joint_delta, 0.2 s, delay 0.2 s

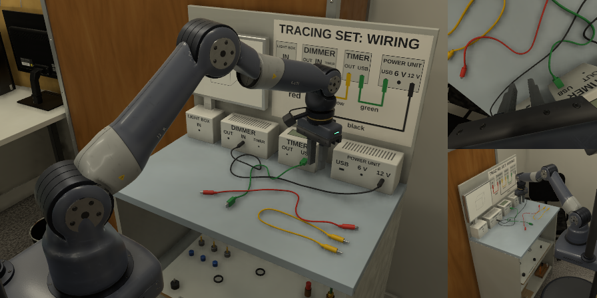R joints 22 58 50 0 71 -1, 621 -230 91, 0 -1 -100, 36 93 -1, 25. Torso joints 534. Base. Camera -305 -578 663, 72 50 -48, 55 -83 -3

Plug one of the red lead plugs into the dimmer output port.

R600472566502467676500 B500500500
